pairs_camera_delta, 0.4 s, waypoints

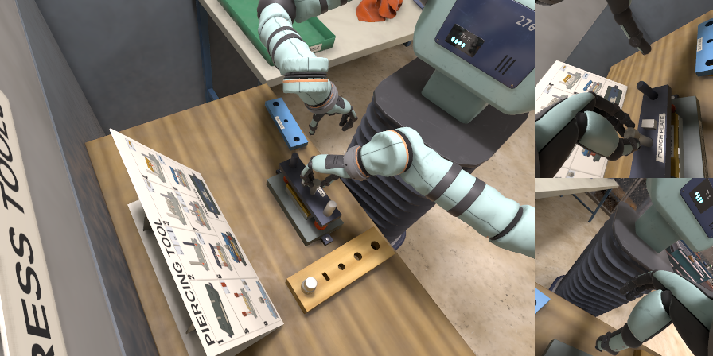R 139 -114 738, -9 53 85, 95 -21 23, 65, tips 13 1 104, 20 78 106, 5 78 105. L 109 8 716, -13 52 84, 96 29 -3, 11, tips 13 -26 104, 20 -50 105, 4 -49 105. Base. Camera 741, 9 -53 -85

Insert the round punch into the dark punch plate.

R: position x=+0 y=+0 z=+0 rotation rx=+0.0 ry=-0.5 rz=-0.3 grip=+1 thumb thumb_x=+0 thumb_y=+0 thumb_z=+0 index index_x=+0 index_y=+0 index_z=+0 middle middle_x=+0 middle_y=+0 middle_z=+0 | L: position x=-1 y=+5 z=+8 grip=-11 thumb thumb_x=+1 thumb_y=-18 thumb_z=-6 index index_x=-2 index_y=+9 index_z=-3 middle middle_x=+0 middle_y=+10 middle_z=-5 | base forward=+0 left=+0 turn_left=+0.0
